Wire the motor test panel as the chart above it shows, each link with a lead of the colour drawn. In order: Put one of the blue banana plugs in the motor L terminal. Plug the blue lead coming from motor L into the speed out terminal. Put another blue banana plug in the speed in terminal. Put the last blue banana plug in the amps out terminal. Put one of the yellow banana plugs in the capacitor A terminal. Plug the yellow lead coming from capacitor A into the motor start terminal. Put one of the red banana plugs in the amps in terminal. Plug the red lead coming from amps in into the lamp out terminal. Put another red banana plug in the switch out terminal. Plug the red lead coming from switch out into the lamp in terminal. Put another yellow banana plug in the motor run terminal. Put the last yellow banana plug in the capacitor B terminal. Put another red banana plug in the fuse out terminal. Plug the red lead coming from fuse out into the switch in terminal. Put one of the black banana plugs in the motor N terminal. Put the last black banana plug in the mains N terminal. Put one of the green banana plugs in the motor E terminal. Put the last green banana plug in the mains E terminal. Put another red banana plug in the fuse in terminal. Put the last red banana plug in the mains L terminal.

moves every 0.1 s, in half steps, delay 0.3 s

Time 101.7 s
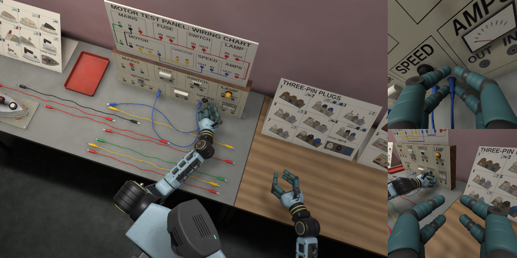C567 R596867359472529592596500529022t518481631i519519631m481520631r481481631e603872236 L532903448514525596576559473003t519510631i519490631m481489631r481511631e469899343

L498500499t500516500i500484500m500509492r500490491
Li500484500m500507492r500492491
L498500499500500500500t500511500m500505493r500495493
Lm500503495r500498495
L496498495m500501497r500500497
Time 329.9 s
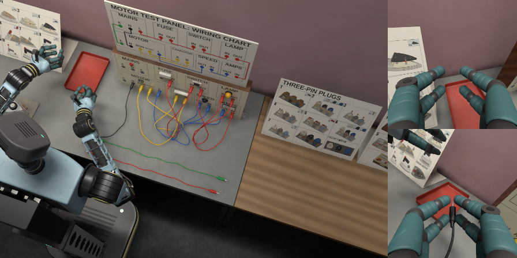C567 R396880458486533593591468525003t518490631i519510631m481512632r481488632e439899350 L364867497553529580584500445023t519519631i519481631m481481631r481520631e288882402

R585472501506538480500e494498513
R588476505504538479500m500485493r500516493e500498519
R589480511504538479500e502496523
R587484517502536479500m500484493r500516493e501494527
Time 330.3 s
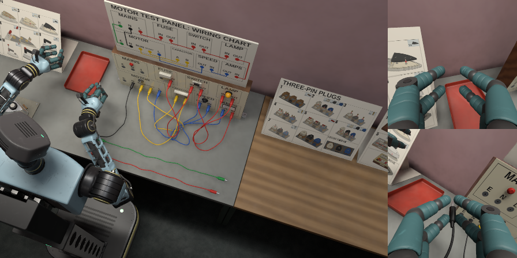C567 R410874458510528595590457504003t518490631i519510631m481512632r481488632e437899349 L364867497552529580584500445023t519519631i519481631m481481631r481520631e288882402

R584492524502532482500e505492529
R574500530502524487500r500517492e510494528
R562510533e513494523
R542512530m500483492r500518492e514494519
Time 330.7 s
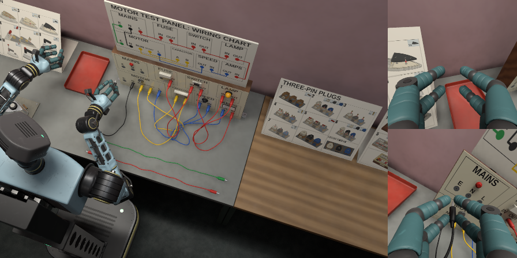C567 R426871460533524591583446484003t518490631i519510631m481512632r481488632e438899352 L364867497552529580584500445023t519519631i519481631m481481631r481520631e288882402

R525512524
R513510513500502500500
Rm500482492r500519491
R502502501
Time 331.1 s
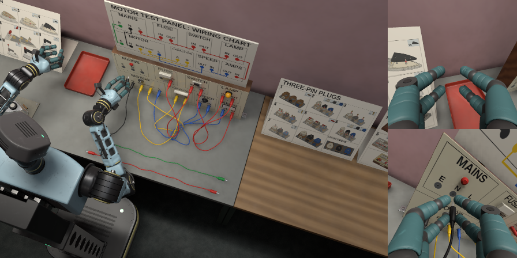C567 R436871465544521588578442475003t518490631i519510631m481512632r481488632e440898356 L364867498552530580584500445023t519519631i519481631m481481631r481520631e288882402

Rm500482491
Rm500481491
Rr500520490
hold
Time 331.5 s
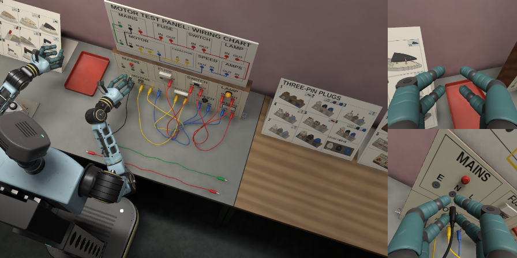C567 R439873468545521587577442474003t518490631i519510631m481512632r481488632e440898357 L364867497552529580584500445023t519519631i519481631m481481631r481520631e288882402

hold
R505498496m500480490r500521489
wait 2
Rr500522489
Rm500479489
hold
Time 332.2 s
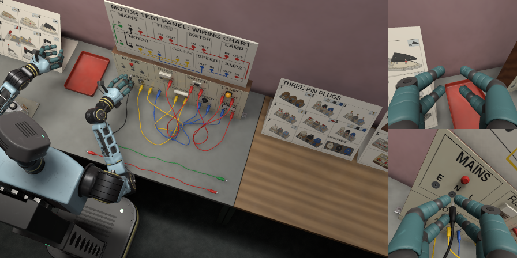C567 R439873468545521587577442474003t518490631i519510631m481512632r481489632e440898357 L364867497552529580584500445023t519519631i519481631m481481631r481520631e288882402

R501500498m500478489
R501498503498500499500r500523488
R501496510
R502496516497498501500
R503496517497498501500m500477488
R506496516
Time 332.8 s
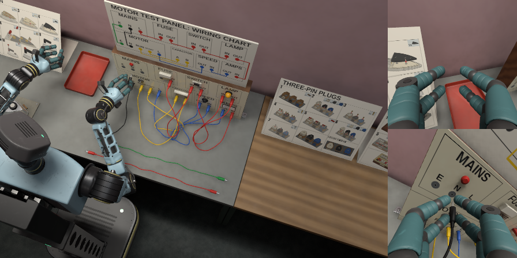C567 R439873468545521587577441475003t518490631i519510631m481511632r481489632e440898357 L364867497552529580584500445023t519519631i519481631m481481631r481520631e288882402

R506498516r500524487
R507498514
R506498513m500476487
R503496509r500525487
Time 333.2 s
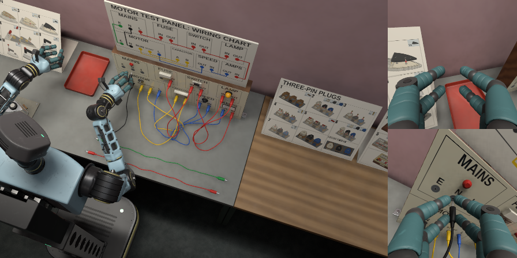C567 R440873471544523587577441476003t518490631i519510631m481511632r481489632e440897360 L364867498552529580584500445023t519519631i519481631m481481631r481520631e288882402

R502494508
R500494507m500475487
R502494508500500500500r500525486
Rr500526486
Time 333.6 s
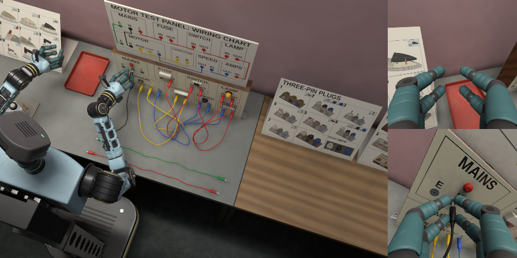C567 R440872474544523587577441476003t518490631i519510631m481511632r481489632e440896362 L364867497552529580584500445023t519519631i519481631m481481631r481520631e288882402

R502498504m500475486
hold
Rm500474486
Rr500527485
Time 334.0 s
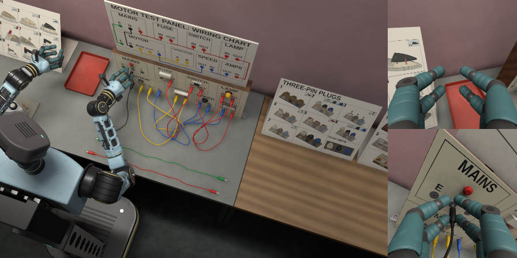C567 R440872475544523587577441476003t518490631i519510631m481511632r481489631e439895364 L364867497552529580584500445023t519519631i519481631m481481631r481520631e288882402

hold
R504498505
R503498509m500473485
R506498513
R505498511r500528484
R508498513
R509500515
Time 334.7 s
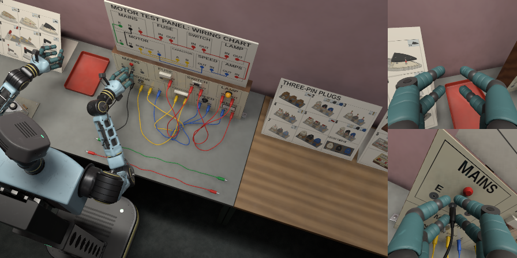C567 R440872476544523587577441476003t518490631i519510631m481511631r481489632e439895365 L364867497552529580584500445023t519519631i519481631m481481631r481520631e288882402

R510502518m500472484
R508502520r500529484
R508502517
hold
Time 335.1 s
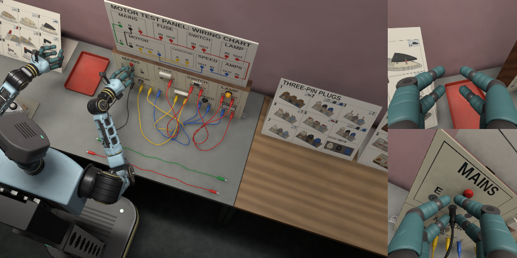C567 R441871477544523587577441476003t518490631i519510631m481511631r481489631e439894366 L364867497552529580584500445023t519519631i519481631m481481631r481520631e288882403

Rm500471484
hold
hold
R504502505r500530483
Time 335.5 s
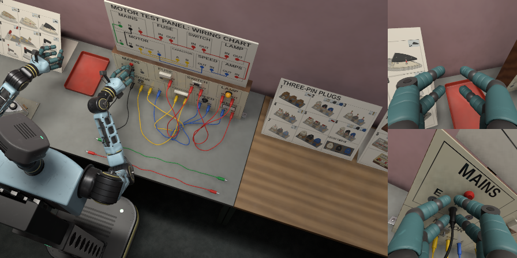C567 R441871478545524586577441476003t518490631i519510631m481511631r481489631e439894367 L364867497553529580584500445023t519519631i519481631m481481631r481520631e288882402

R501500498500500500500t500493500i500507500m500477486r500523486
R499500497t500484500i500516500m500487489r500513489
Rm500490490r500510490
Rm500492491r500507491
Rt500496500i500511501m500493493r500504494
Ri500512502m500495496r500502497
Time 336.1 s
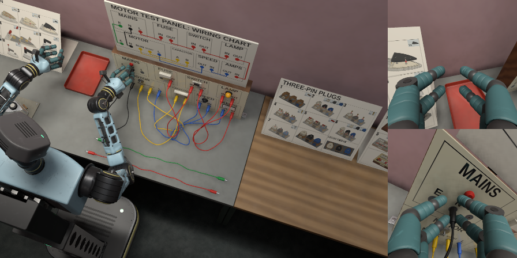C567 R441871478545524586577441476019t518481631i519516631m481512630r481489629e438894367 L364867498552530580584500445023t519519631i519481631m481481631r481520631e288882403

Ri500513503m500497498r500499499
Ri500514502m500500499r500497500
R503498495i500515503m500502501r500495502 L503498495
R503498495i500516502m500504501r500492503 L513498487500502500500
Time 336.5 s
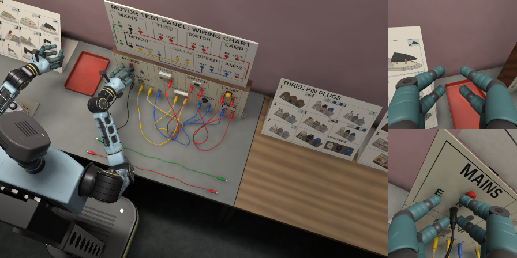C567 R440872478544523586577441476028t519474631i519519629m481514626r481488626e438894366 L364867498552530580584500445023t519519631i519481631m481481631r481520631e288882402

R503498492i500515502m500506502r500489504 L524498478500508500500
R496494481i500515502m500509503r500490504e504504493 L538500468500524500500
R487486465i500515502m500509503 L545500460500540500500
R471474442499490504500i500502501m500507503 L545500458500548500500
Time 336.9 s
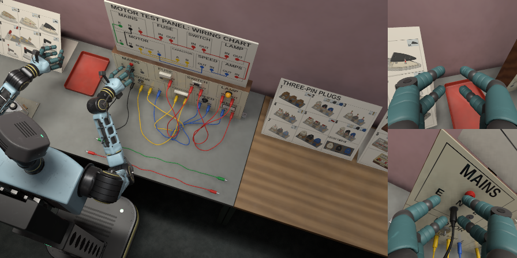C567 R440871477544523587577441476032t519474631i519523630m481516627r481483628e438894366 L365867496553529580583500445023t519519631i519481631m481481631r481520631e288883402

R459462428500480507500i500493500 L539498459500548500500
R456466425500464514500i500490499 L534498463500536500500
R460474433498452521500e537512450 L529496471
R464488445495444526500e555508453 L520498480
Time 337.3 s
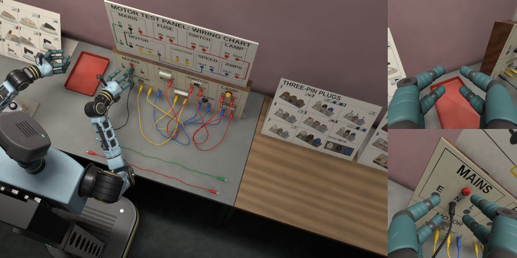C567 R437869471542524588579442479045t519474631i519535632m481525630r481475631e439896364 L373867490569530566569500428023t519519631i519481631m481480631r481520631e284878404

R467496452495438526500 L512498489500504500500
R466506456492438526500
R465512455491436525500
R466520454486436524500
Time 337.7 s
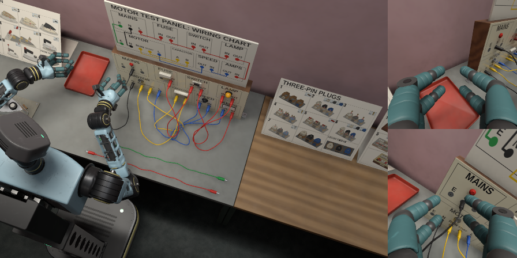C567 R430865461518528594587450499037t519474631i519527631m481526631r481474631e444898355 L377867486576530558560500420023t519519631i519481631m481480631r481520631e281874406

R468526450485436523500
R473534446481438521500
R474540442481438518500
R476548434479438517500
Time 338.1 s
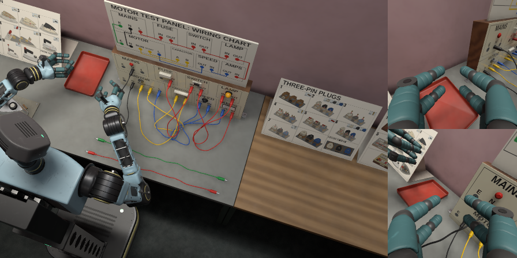C567 R422868453473534590586466538036t519474631i519526631m481526631r481474631e456897347 L377867485577530557560500420023t519519631i519481631m481480631r481520631e280874406

R476556427477438516500t500504500i500495500m500495500r500505500
R479562419478440515500
R481570413478442512500t500504500i500495500m500495500
R485580406477446509500t500500501i500499500m500499500r500501500
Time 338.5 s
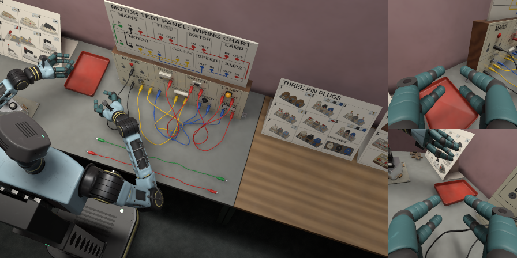C567 R417875442440539570569480570036t519474631i519526631m481526631r481474631e468893341 L377867485577530557559500420023t519519631i519481631m481480631r481520631e280874406

R487588403480452506500t500507498i500488496m500488496r500512496
R490594410485466505500t500503500i500498500m500498500r500502500
R491594422492480502500t500510497i500486496m500485496r500514496
R494578448t500498500i500502501m500502501r500497501e484502451
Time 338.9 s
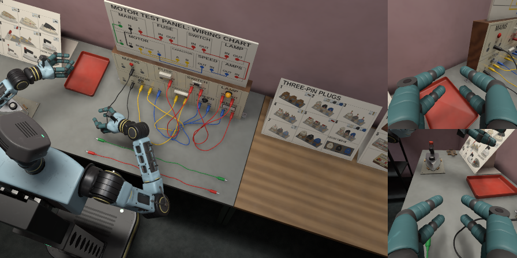C567 R413888427419542541543495590028t518477631i519522631m481522631r481479631e475889334 L377867485577530557560500420023t519519631i519481631m481480631r481520631e280874406

R495558471t500498501i500504501m500504501r500496501
R496532488i500507502r500493502
hold
R499504497
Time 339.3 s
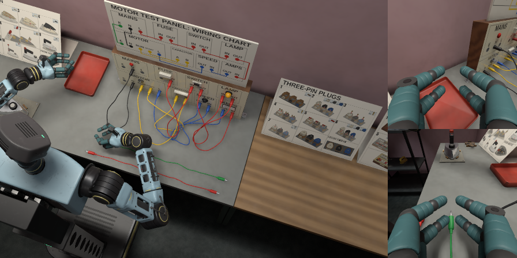C567 R411903415414542530533499595014t519483629i519514629m481513629r481487629e474888324 L377867485577530557560500420023t519519631i519481631m481480631r481520631e280874406

hold
hold
R499508502t500501500
R498518503t500508498i500490497m500490497r500510497
R498528503t500503500i500498500m500497500r500502500
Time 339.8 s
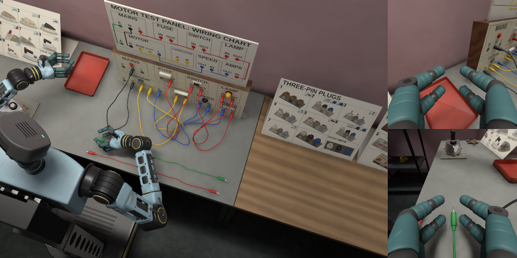C567 R411906414414542529532500595023t518480631i519519631m481519631r481481631e473889323 L377867485577530557560500420023t519519631i519481631m481480631r481520631e280874406

R499532502t500510497i500485495m500485495r500515495
R500528500t500499501i500502501m500502501r500498501
R500520500t500498501m500503502
R501510498500500500500i500507503m500507503r500493503
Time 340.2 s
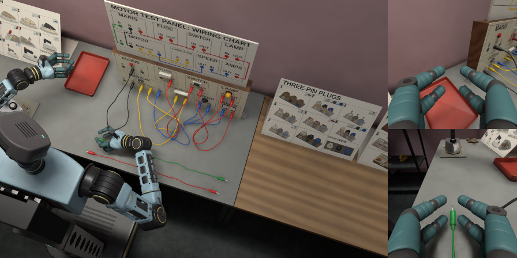C567 R411909414414542529532500595013t519485630i519515630m481515629r481486630e472889323 L377867485577530557560500420023t519519631i519481631m481480631r481520631e280874406

Rm500505502r500495502
hold
Rt500505500i500496500m500496500r500504500
Ri500495500
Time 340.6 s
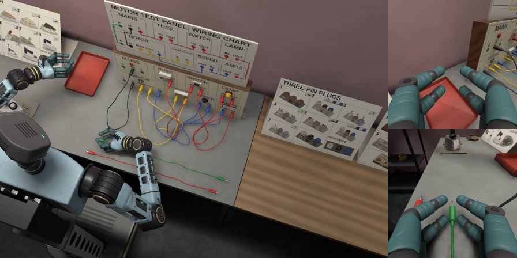C567 R411913415414542529532500595014t518484631i519515630m481515631r481485630e471890323 L377867485577530557560500420023t519519631i519481631m481480631r481520631e280874406

Rt500505500i500495500
Rt500505500i500495500m500495500r500505500
Rt500505500i500495500m500497500r500500501
Rt500505500i500495500m500500499r500499500
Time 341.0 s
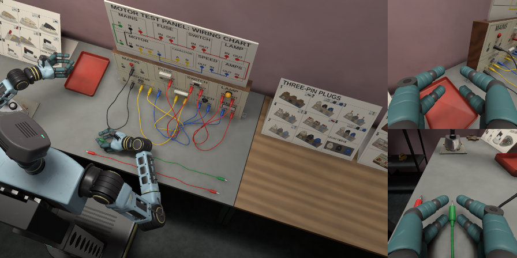C567 R411913415414542529532500595009t518488631i519513631m481514631r481486631e471890323 L377867485577530557560500420023t519519631i519481631m481480631r481520631e280874406

Rt500505500i500495500m500500499r500500499
Rt500501500i500499500m500497499r500503499
Rt500503498i500496498m500493498r500507498
Rt500501499i500497498r500506499
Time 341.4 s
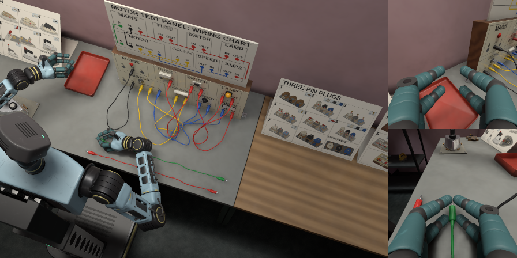C567 R411913415414542529532500595000t518493631i519508631m481513631r481487631e471890323 L377867485577530557560500420023t519519631i519481631m481480631r481520631e280874406

Rt500498499i500500499m500495499r500504499
Rt500496500i500502500m500497500r500503500
hold
Rm500496500r500504500
R498502499
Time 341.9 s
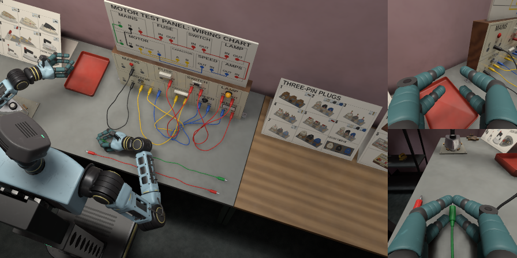C567 R411913415414542529532500595000t518494631i519508631m481513631r481487631e471890323 L377867485577530557560500420023t519519631i519481631m481480631r481520631e280874406

Rm500495499r500505499
R498500499r500506498
R497486501m500494498
R496466507500502500500r500507498
R490436519502510501500m500493497r500507497
R483416537504522501500m500492497r500508497
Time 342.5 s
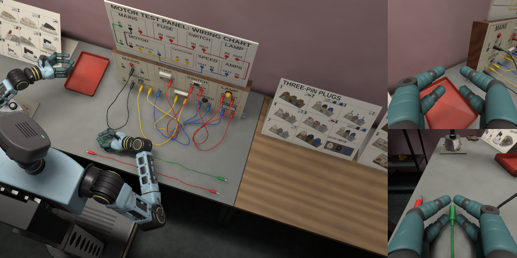C567 R411912414414542529532500595003t518490631i519509631m481513632r481487632e471890323 L377867485577530557560500420023t519519631i519481631m481480631r481520631e280874406

R475408553506534502500
R472408565507540500500m500492497r500508497
R472414572509546501500m500491496r500509496e459528540
R472422575509548501500e444532545
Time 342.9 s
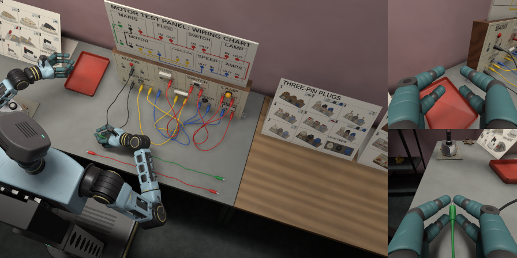C567 R410904418416542534537499593003t518490631i519509631m481512632r481488632e472890325 L377867485577530557560500420023t519519631i519481631m481480631r481520631e280874406

R477432576509552501500m500490496r500510496e428534544
R480442573510554499500e416532543
R489452572511556498500m500489496
R495462569511558498500r500511496
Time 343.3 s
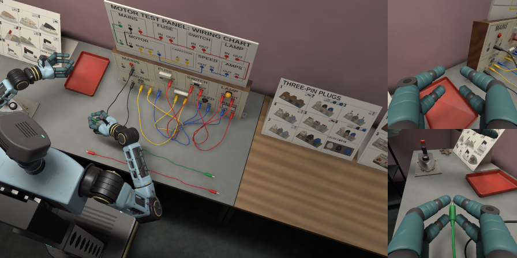C567 R405889431427541555559496581003t518490631i519509631m481512632r481488632e466894332 L377867485577530557560500420023t519519631i519481631m481480631r481520631e280874406

R504472563509560497500m500488495
R510484557509560497500r500512495
R517496550509560494500
R525508545509560494500m500487495
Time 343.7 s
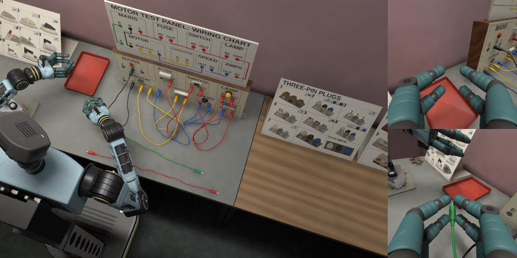C567 R403881444449538577581491558003t518490631i519509631m481512632r481488632e451899339 L377867485577530557560500420023t519519631i519481631m481480631r481520631e280874406

R533522541507558493500r500513495e410494496
R541534536506558492500e437492501
R549550535504556491500m500486494r500514494e466494509
R555560534504554491500e489496517
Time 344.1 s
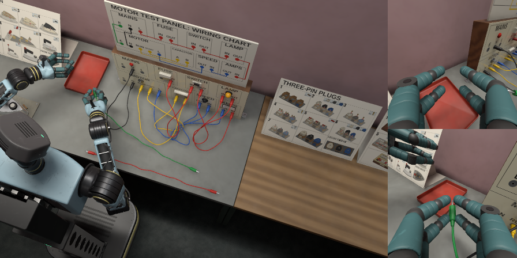C567 R406879454480534592596487526003t518490631i519509631m481512632r481488632e433900340 L377867485577530557560500420023t519519631i519481631m481480631r481520631e280874406

R558574536504550491500m500485494e502500526
R557580537504544493500r500515494e516500537
R550580540503532495500e520500539
R541570539502520497500m500484493r500515493e515498536 L501498498
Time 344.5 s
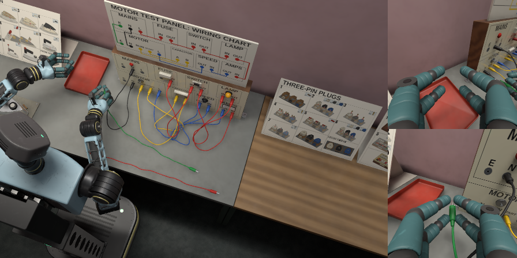C567 R415886461512532594598482493003t518490631i519509631m481512632r481488632e425899341 L377867485577530557560500420023t519519631i519481631m481480631r481520631e281874406

R528554530499510497500r500516493e508498527
R517536521
R508520510m500483493
Rm500483492r500517492
